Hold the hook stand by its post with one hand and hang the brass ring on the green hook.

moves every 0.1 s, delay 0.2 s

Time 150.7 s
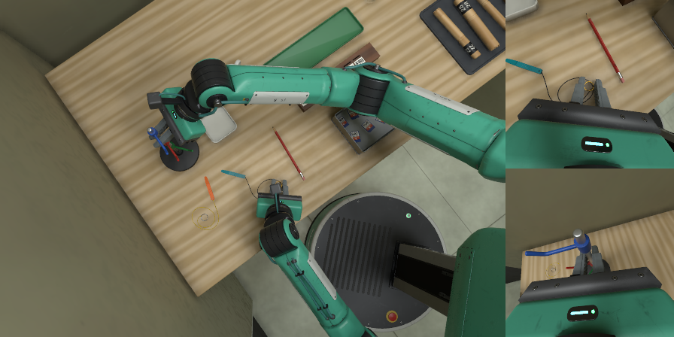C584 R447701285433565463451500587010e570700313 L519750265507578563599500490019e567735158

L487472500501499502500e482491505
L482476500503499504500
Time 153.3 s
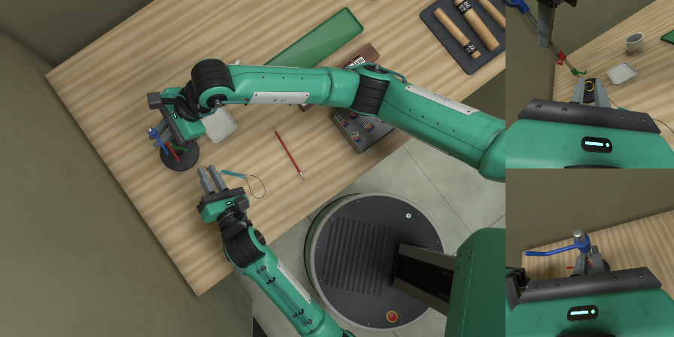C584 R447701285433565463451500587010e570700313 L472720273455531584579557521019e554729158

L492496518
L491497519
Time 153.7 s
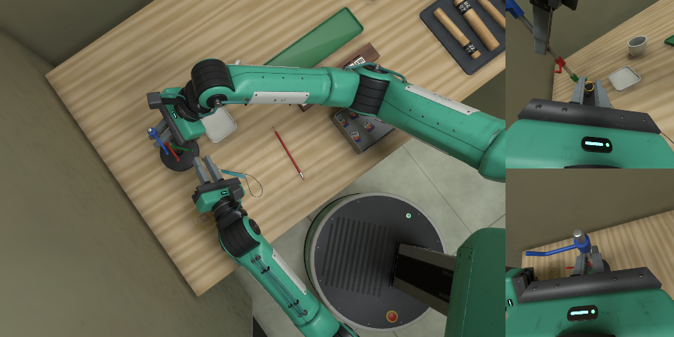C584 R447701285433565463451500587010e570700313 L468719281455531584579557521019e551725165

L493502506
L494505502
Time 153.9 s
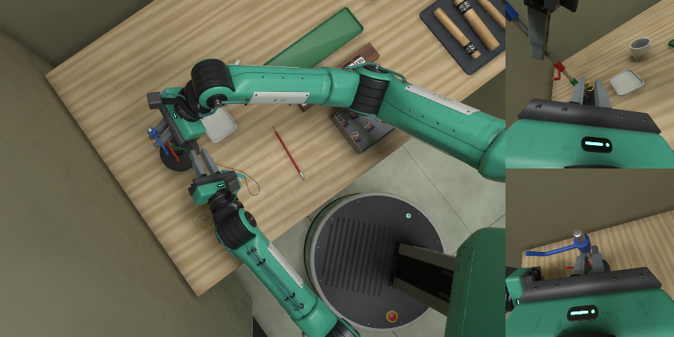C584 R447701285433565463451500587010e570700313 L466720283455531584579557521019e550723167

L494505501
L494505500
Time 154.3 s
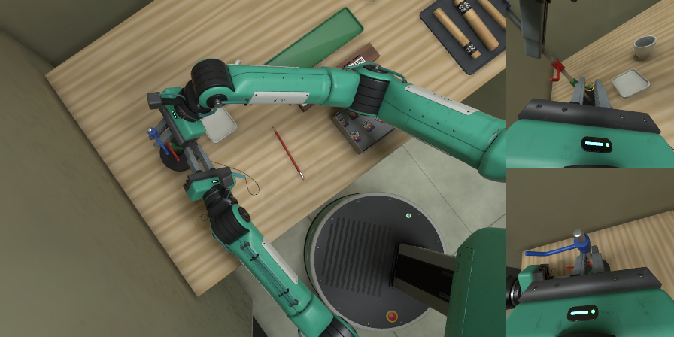C584 R447701285433565463451500587010e570700313 L463722285455531584579557521019e548721168

L495504501
L497501500
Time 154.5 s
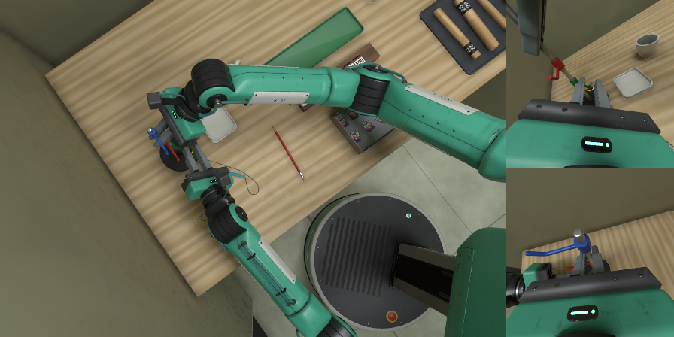C584 R447701285433565463451500587010e570700313 L461724286455531584579557521019e547720169

hold
hold
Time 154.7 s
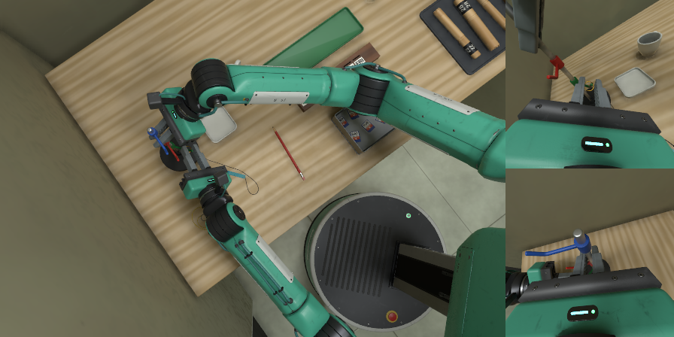C584 R447701285433565463451500587010e570700313 L461725286455531584579557521019e546719169

hold
hold
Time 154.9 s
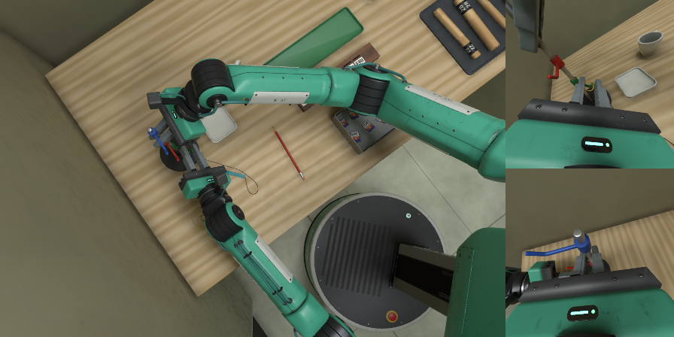C584 R447701285433565463451500587010e570700313 L461725286455531584579557521019e546719169

hold
L501499499500500500519
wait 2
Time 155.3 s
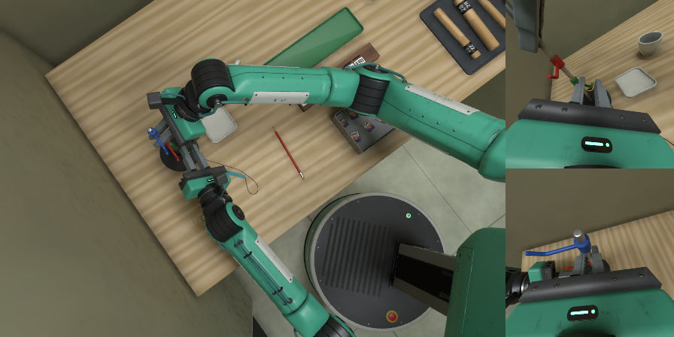C584 R447701285433565463451500587010e570700313 L461725286455531584579557521038e546719169

hold
L502497497
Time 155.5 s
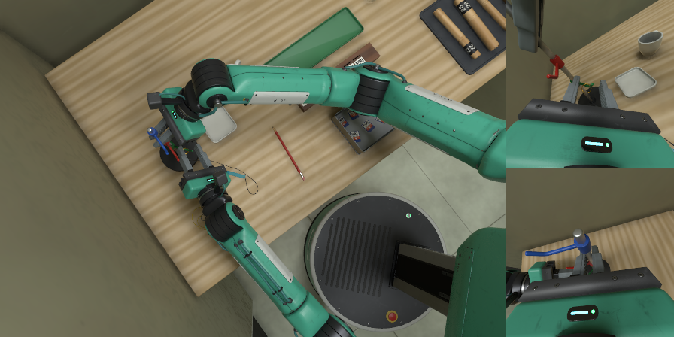C584 R447701285433565463451500587010e570700313 L461725286455531584579557521038e546719169

L504495494
L507493489e500504491
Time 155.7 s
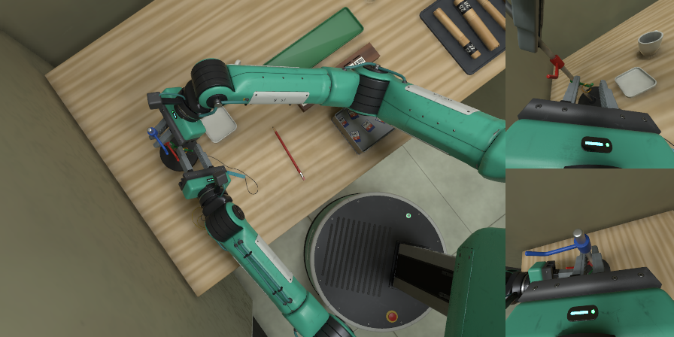C584 R447701285433565463451500587010e570700313 L461724285455531584579557521038e546719169

L510489483
L514485477
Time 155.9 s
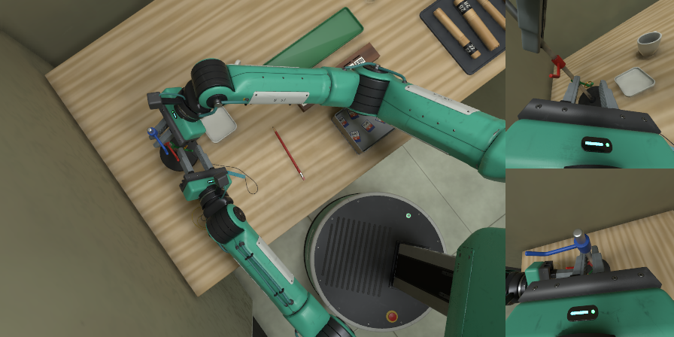C584 R447701285433565463451500587010e570700313 L462723283455531584579557521038e547721167

L518482471
L519480469
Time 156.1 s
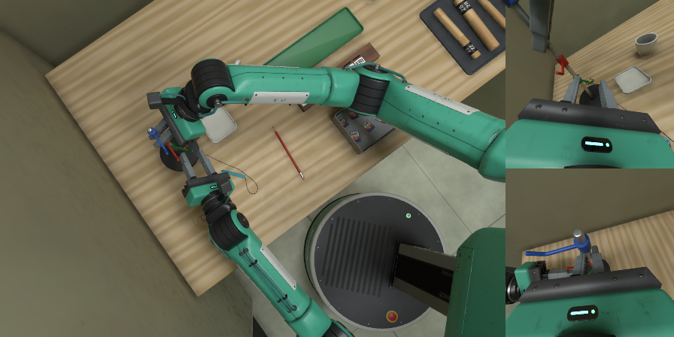C584 R447701285433565463451500587010e570700313 L465719277455531584579557521038e549724163

L517482472
R501498499499500500532 L513486478
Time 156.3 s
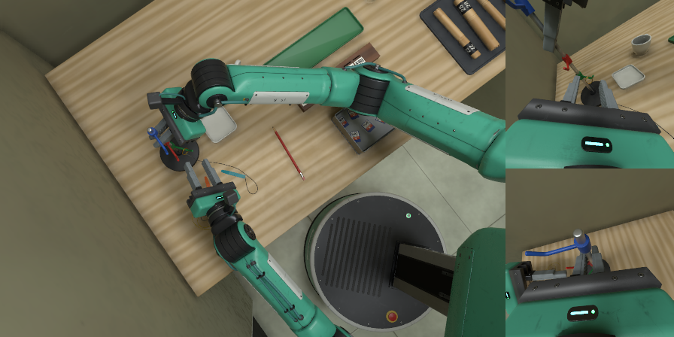C584 R447701285433565463451500587010e570700313 L468716272455531584579557521038e552727158

L509491485
R502499500 L505494491e498501492
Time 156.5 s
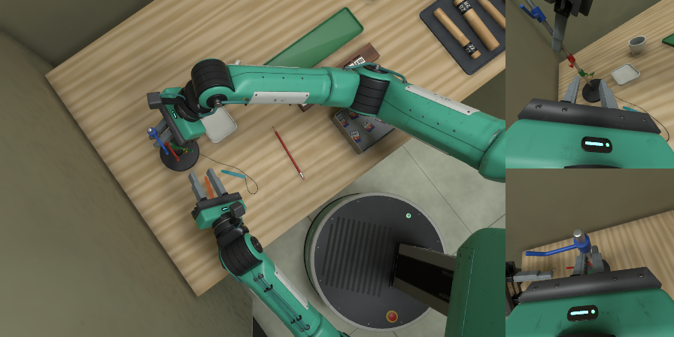C584 R447701285433564463451500587020e570700313 L471713267455531584579557521038e553729155

R506499502 L503497496
R512499505e507505503
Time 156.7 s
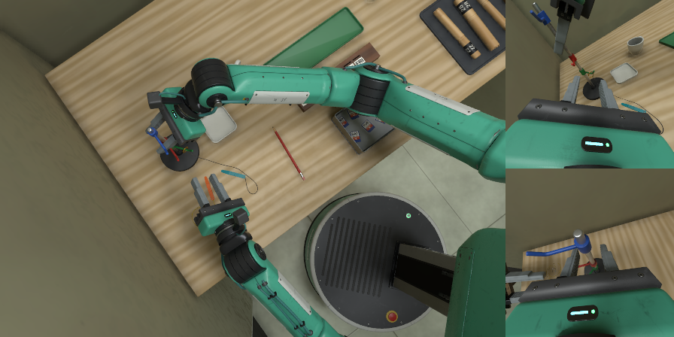C584 R447701285433564462451500587042e570700313 L472712265455531584579557521038e554730153

R520498510e514506508
R527498515e521506514
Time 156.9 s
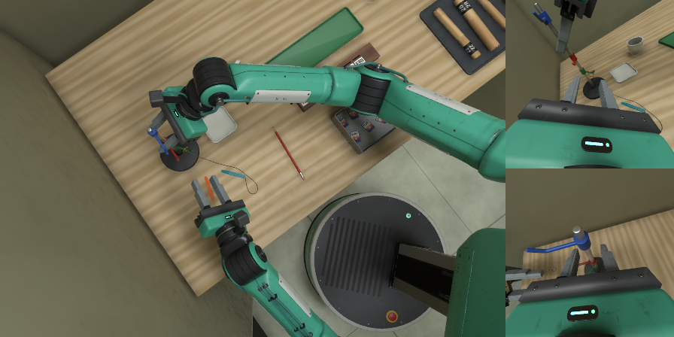C584 R450701286433564462451500587042e572701314 L472712265455531584579557521038e553730153

R533498519e527506518
R534499520e529505518
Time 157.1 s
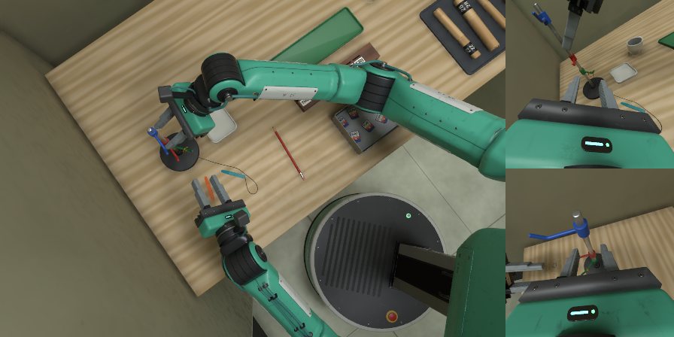C584 R455700289433564462451500587042e577703317 L472712265455531584579557521038e553730153

R531499518501500500500e527503516
R525499514
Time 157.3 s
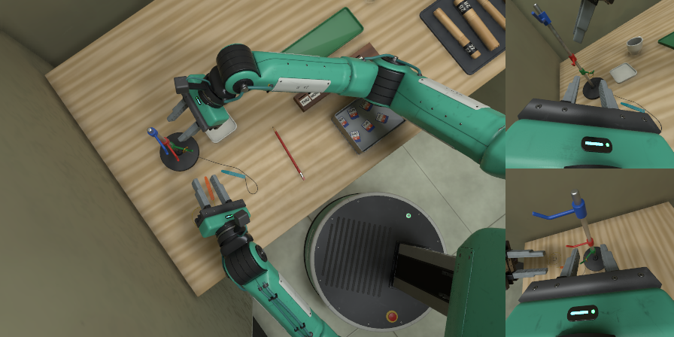C584 R463700294433564462451500587042e584704321 L472712265455531584579557521038e553730153

R517499508
R510499504
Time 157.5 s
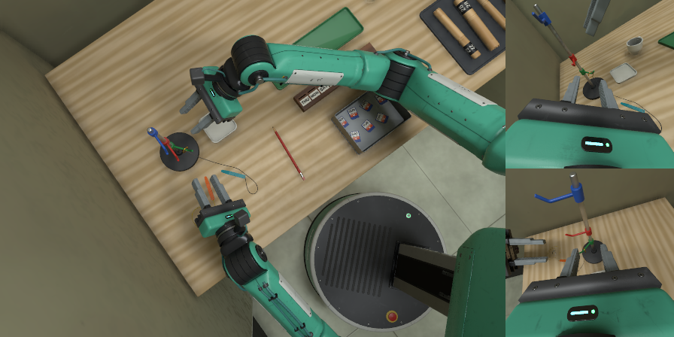C584 R469700297433564463451500587042e590705324 L472712265455531584579557521038e553729153

hold
hold
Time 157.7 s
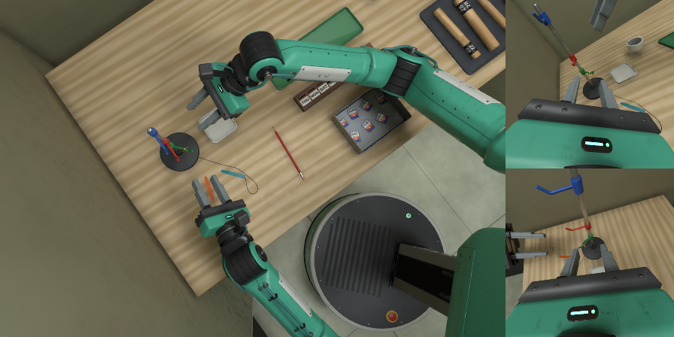C584 R471700298433564463451500587042e592705325 L472712265455531584579557521038e553729153

hold
hold
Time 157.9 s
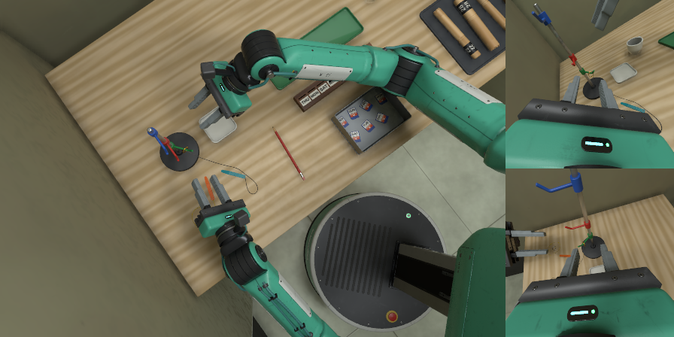C584 R471701298433565463451500587042e592705325 L472712265455531584579557521038e553729153

hold
R501498499
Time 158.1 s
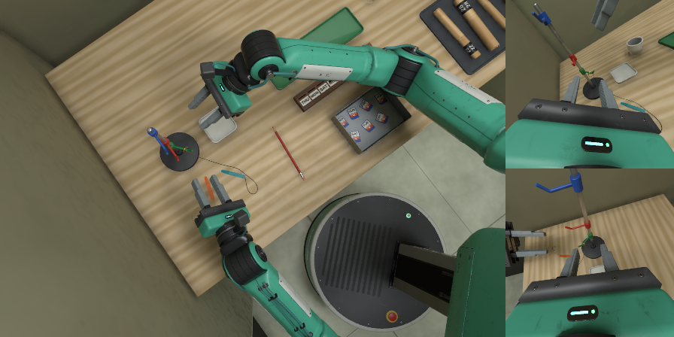C584 R471701298433565463451500587042e592705325 L472712265455531584579557521038e553729153

hold
hold
